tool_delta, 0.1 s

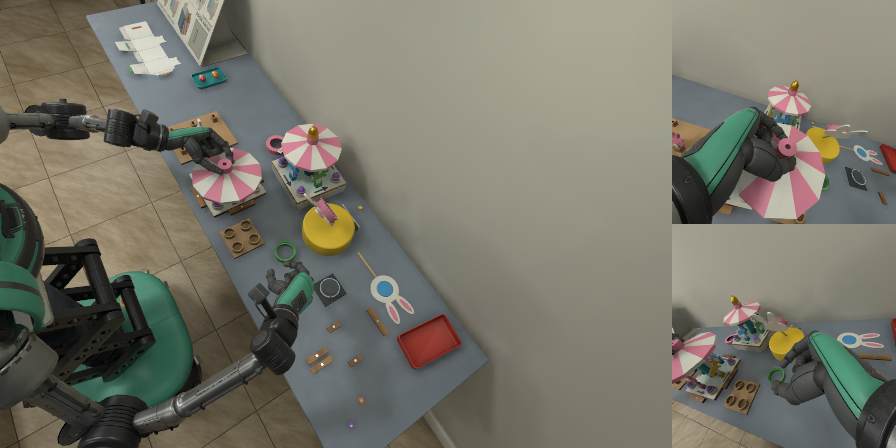R -25 761 313, -44 61 66, 84 1 55, 12, tips 15 27 124, 15 66 125, 6 44 74, -10 40 66, -21 39 60. L -176 717 554, 69 62 -38, -48 -1 -87, 13, tips 15 -28 124, 16 -68 125, 6 -45 63, -10 -42 56, -22 -42 51. Base. Camera 950, 11 86 49, 99 -13 0

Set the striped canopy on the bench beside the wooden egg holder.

R500500500500500500499t500500499i500501500m500500500r500500500l500500500 L509532535500500500487t502481494i502519494m500500500r500501501l500500500 B500500500
